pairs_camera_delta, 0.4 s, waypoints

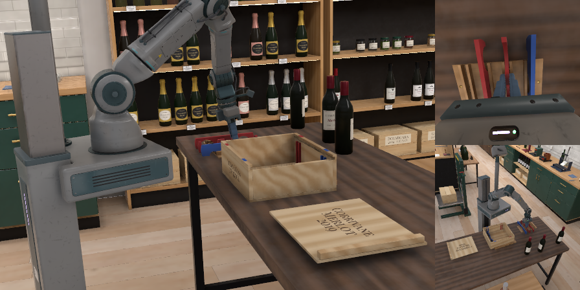R 61 -24 1871, 21 93 29, 26 23 -94, 8. Base. Camera 1306, -5 -97 -25

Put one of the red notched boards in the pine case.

position x=-1 y=-24 z=-6 rotation rx=+0.1 ry=+0.0 rz=+0.0 grip=-8 | base forward=+0 left=+0 turn_left=+0.0
